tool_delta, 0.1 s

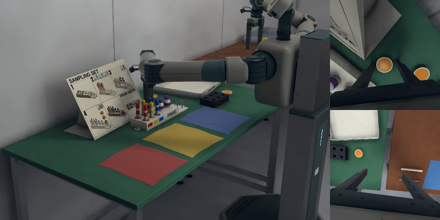R 525 641 2682, 0 100 0, 62 0 79, 128. L -83 881 2337, 1 100 0, -29 0 96, 79. Base. Camera 899, 0 36 93, 100 -1 0

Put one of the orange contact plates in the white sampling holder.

R500500500 L500500505500500500500
